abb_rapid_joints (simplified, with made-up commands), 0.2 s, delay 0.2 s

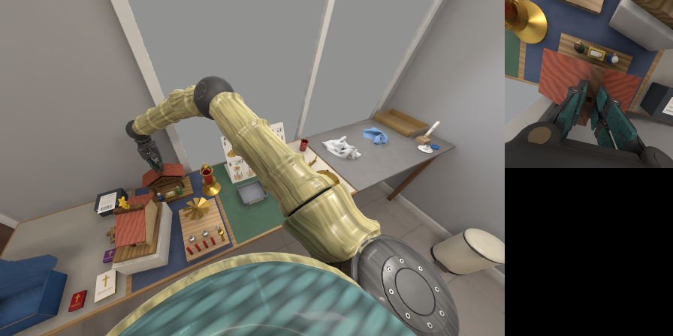R joints 104 -1 42 57 -47 -61 -134, 926 75 181, 0 0 -100, 9 100 0, 18. Torso joints 794. Base. Camera 120 -41 826, 60 -35 -72, -50 -86 0
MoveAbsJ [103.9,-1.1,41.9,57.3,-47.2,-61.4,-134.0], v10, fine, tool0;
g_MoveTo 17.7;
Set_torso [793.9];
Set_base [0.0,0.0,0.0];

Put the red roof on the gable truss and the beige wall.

MoveAbsJ [103.2,-1.3,41.7,56.7,-47.2,-61.2,-134.1], v30, fine, tool0;
g_MoveTo 0.3;
